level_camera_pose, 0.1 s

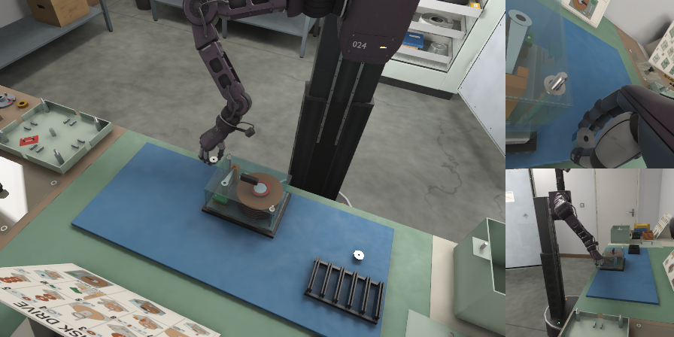R -87 741 697, 0 100 1, -86 0 -51, 19, tips 12 21 105, 20 52 106, 5 53 105, -8 34 50, -18 33 45. Base. Camera 799, 4 74 67, 100 -5 0
R478685424500600501414500449019t500500500i500500500m500500500r500500500l500500500 B500500500

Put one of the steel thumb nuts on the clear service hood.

R479678423499599512424507435004t501512497i499493498m500497499r500501499
